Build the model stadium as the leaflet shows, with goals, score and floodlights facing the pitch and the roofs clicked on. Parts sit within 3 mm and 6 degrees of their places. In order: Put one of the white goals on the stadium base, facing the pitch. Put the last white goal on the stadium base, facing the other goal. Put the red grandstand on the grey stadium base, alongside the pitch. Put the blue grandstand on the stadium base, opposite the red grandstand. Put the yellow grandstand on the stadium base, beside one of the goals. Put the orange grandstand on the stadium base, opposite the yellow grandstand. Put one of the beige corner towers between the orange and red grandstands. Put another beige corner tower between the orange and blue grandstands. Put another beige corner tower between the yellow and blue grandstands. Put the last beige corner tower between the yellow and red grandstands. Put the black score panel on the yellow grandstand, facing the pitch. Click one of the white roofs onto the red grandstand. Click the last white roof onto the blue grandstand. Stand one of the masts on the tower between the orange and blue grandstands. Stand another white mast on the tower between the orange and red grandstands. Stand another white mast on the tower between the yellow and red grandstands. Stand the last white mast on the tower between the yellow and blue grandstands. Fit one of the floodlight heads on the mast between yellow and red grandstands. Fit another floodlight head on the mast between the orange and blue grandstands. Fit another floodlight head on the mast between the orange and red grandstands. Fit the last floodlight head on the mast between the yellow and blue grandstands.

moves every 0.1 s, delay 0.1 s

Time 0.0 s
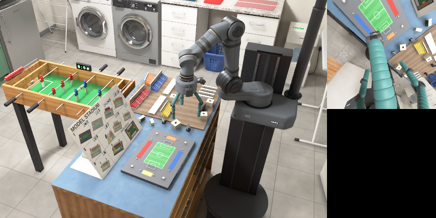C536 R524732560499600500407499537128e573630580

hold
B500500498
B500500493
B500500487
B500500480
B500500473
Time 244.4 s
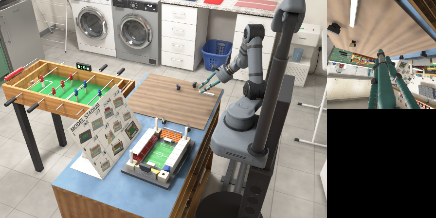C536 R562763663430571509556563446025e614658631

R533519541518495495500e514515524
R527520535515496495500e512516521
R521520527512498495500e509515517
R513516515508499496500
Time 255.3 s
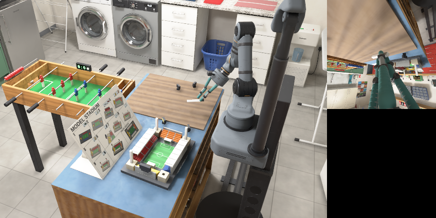C536 R555767641440578482576548456015e600655631

R474488449486494491500e474492479
R475489448487494490500e478494478
R477488449488495489500e480495479
R476488449489495488500e479497481
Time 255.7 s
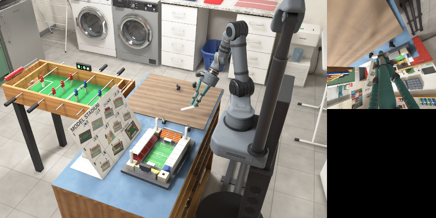C536 R543762620454580462585527455015e589651622

R475488449489495488500e478499483
R476489448490495488500e476501484
R477489448492495487500e472500484
R478489448494495485500e468499482
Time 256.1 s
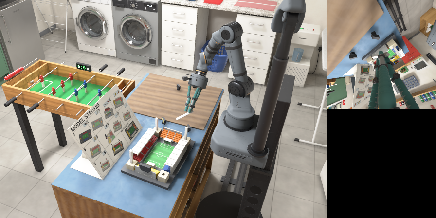C536 R533757598472580448591504458015e579650614

R478490448495495484500
R478490449495495484500
R478490449496496484500
R479490449498496484500
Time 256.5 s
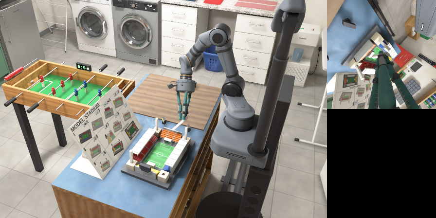C536 R523753576496580440592480466015e564650606

R480491449500495484500
R480491449501495484500
R480491448503495484500
R481491449504495485500
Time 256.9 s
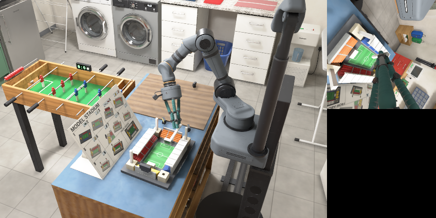C536 R514748554520578441586457473015e544652595

R481492449505495485500
R481492449507495485500
R481493449508494486500
R481494449509494487500
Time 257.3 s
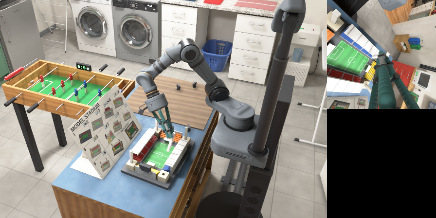C536 R506745532543575450576440475015e524658578

R481495450509495488500
R483502456509496490500
R487510464507496492500
R492519478504498496500
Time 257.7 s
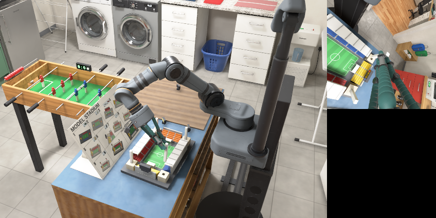C536 R498743511560572465566431471015e506670555

R495524490502499499500
R498520499500500500500
R499514501
hold
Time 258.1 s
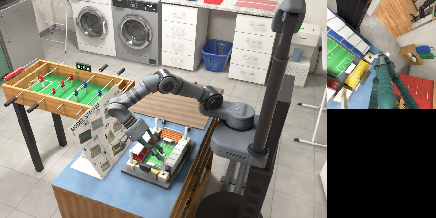C536 R495751504564571471564429470015e499679547

R500502501
hold
hold
hold
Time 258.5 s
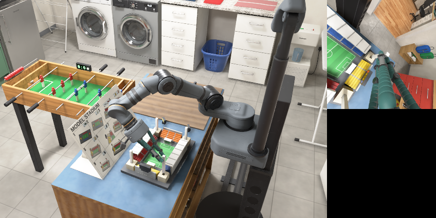C536 R495753505564571470564429470015e499679547

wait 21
R500501500
R500503500
R500505500
R500505500500501500500
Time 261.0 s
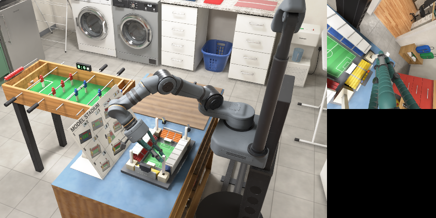C536 R495753505564571470564429470015e499679547

R500505500
R500505500
R500506500
R500506500
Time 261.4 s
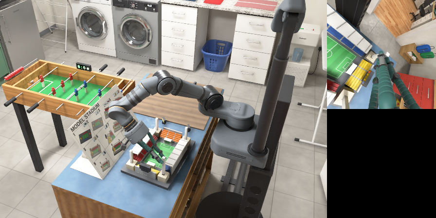C536 R495756505564571469564429469015e498680547

R500506500
R500506500
R500506500
R500505500
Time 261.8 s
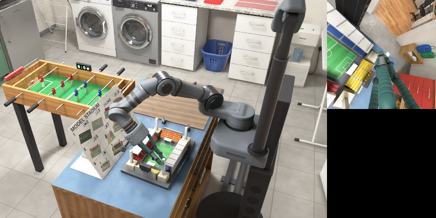C536 R495759505564571469564429469015e498681547

R500505500
R500505500
R500506500
R500506500
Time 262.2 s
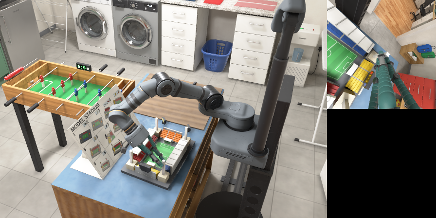C536 R495761505564571469564429469015e497682547

R500505500
R500504500
R500503500
hold
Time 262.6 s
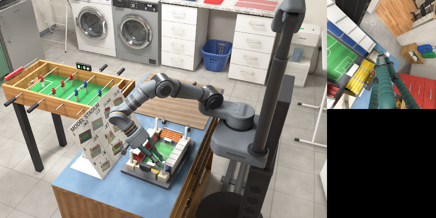C536 R495763505564571469564429469015e497683547

hold
R500501500501500500514
R500501500501500500510
hold
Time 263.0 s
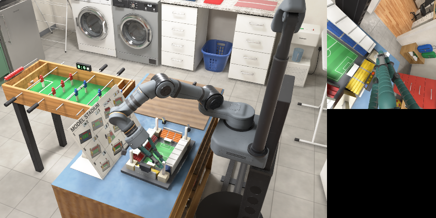C536 R495763505564571470564429469016e496684547

hold
hold
hold
R496496502
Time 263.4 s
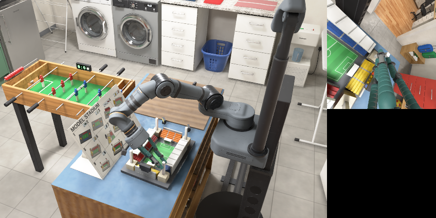C536 R495764505564571470564429469025e496684546

R491490504
R484483509499499500500
R481478513498499501500
R485480521495496504500
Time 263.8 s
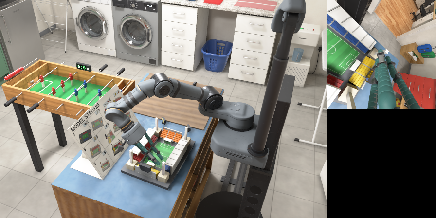C536 R490758508564571470564430470025e495684547

R492486530491493508503
R500492539488491511500
R505497544486488514504e520480540
R508500547485486515500
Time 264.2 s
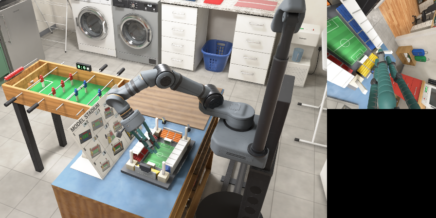C536 R488753521557575466576436487029e498678557

R508501547486486516500
R508501546487486517500
R508502546488485517503
R508502547489485517500
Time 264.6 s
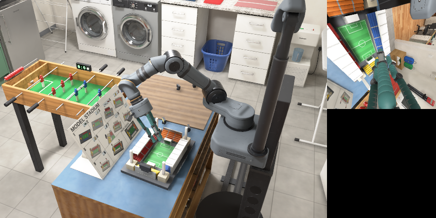C536 R491753539547579461588454513030e509669575

R508502547490484517500
R508503548492484518500
R509503547493484518503
R509503548494483518500
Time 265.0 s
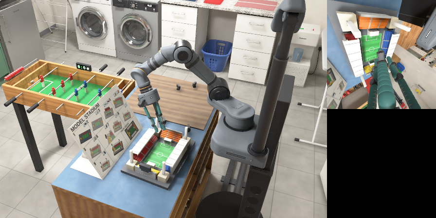C536 R495755562532585458590486541034e521663589

R508503549495482518500
R508503549496481517500
R508504550498481517504
R509504550499481517500
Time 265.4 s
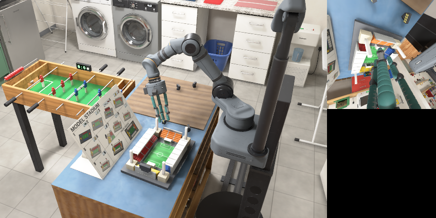C536 R499756583520589459576512564037e532660601

R509504550500481517500
R509504551501480516500
R509504551502479515503e520503522
R509505552503478514500
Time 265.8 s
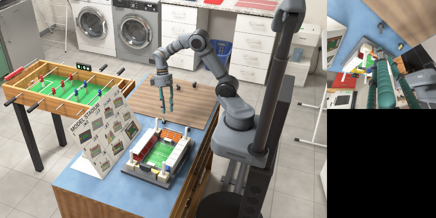C536 R503758605509593464549528583041e542658611

R510505553504478513500
R509505553505478512500
R509505553506478511504
R509506554506477511500
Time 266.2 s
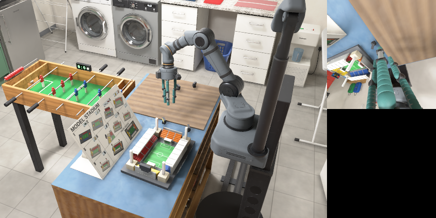C536 R508760628502596471513529595044e549660620

R510506555507477510503
R510506554507477508500
R510506554508476506500
R510506555508476505500
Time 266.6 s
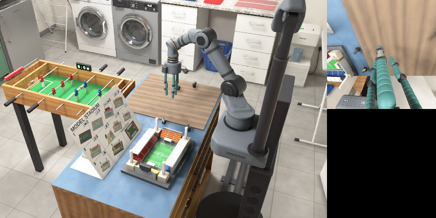C536 R512762651498598480477519595049e553664629

R511507555508476505503
R511507555508475504500
R511507555508475502503
R509508555508476501500
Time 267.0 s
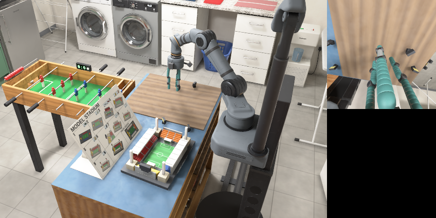C536 R517765675498599489442507581053e554670639

R509510553507476501500
R508511545506480500500
R506512535506484499500
R502510520504490500500
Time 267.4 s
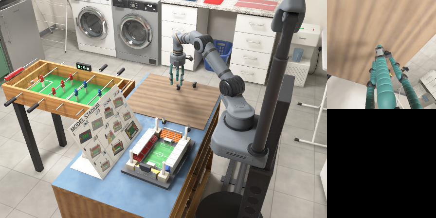C536 R522769696500600497420501559054e553681649

R500508509502496500500
hold
hold
hold
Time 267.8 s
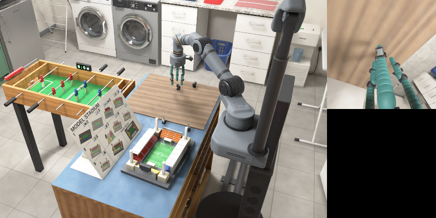C536 R522772700500600499416500554054e552685651

hold
hold
R500503500
R500506499
R500510499
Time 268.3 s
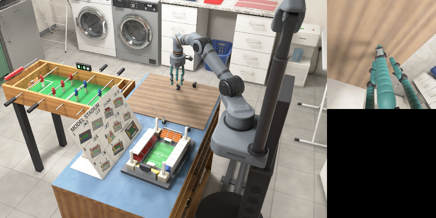C536 R522772700500600500416500554054e552685651

R500513500501500500500
R500515500e503508501
R499514500e502509502
R500510500
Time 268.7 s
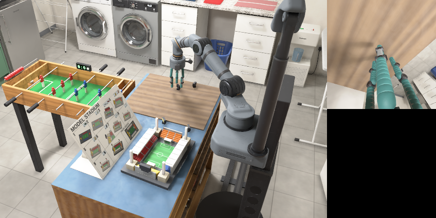C536 R522777699500600500416500554054e553687651

R499506500
R500504499
hold
hold
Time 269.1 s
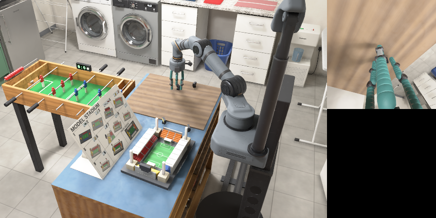C536 R522781699500600500416500554054e553689652

hold
R500500500500500500479
hold
hold
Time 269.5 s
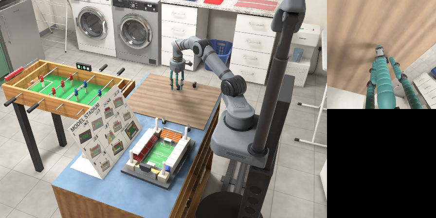C536 R522781699500600501416500554051e553689652

hold
hold
hold
hold
R500500500500500500490
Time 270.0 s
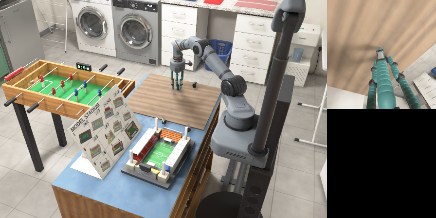C536 R522781699500600501416500554040e553689652

hold
hold
hold
hold
R499494499
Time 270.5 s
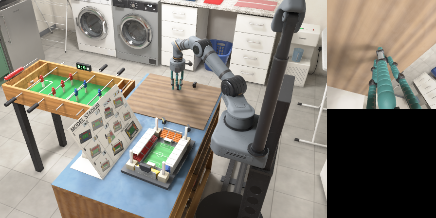C536 R522781699500600501416500554039e553689652

R498488495
R495482484
R491479473
R487479462500501500500
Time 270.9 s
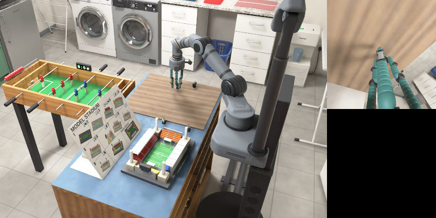C536 R520775695500600501416499554039e553684649

R484482454
R483484450499501499500
R482485449498501499500
R482486449
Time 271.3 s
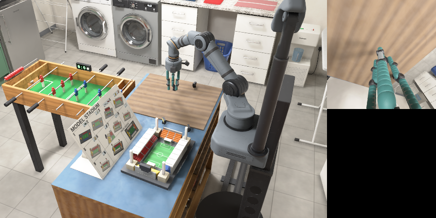C536 R513768675500600502417499555039e552672637

R482487449499501499500
R482488449
R482488449499501500500
R482488450499501500500e496491474
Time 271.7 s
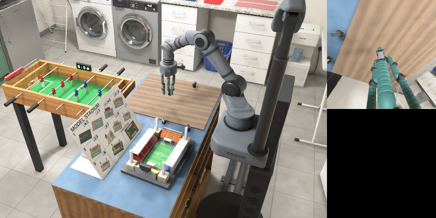C536 R505762653500600501418499557039e550664625

R482489450499502500500
R482489449
R482489449
R482490449499501499500
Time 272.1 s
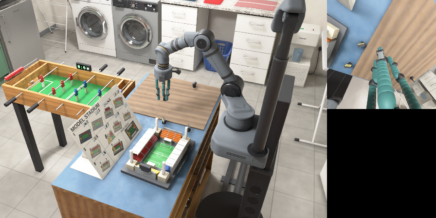C536 R497757632499600501419499558039e548659613

R482490449
R482490449499501500500
R482491449
R482491449500501500500
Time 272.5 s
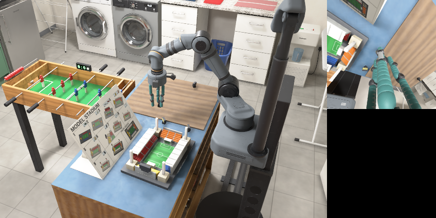C536 R489753610500600501420500560039e544657602

R481491449
R481492449499501500500
R482492450499501500500e485504478
R483492449500501500500e484506476
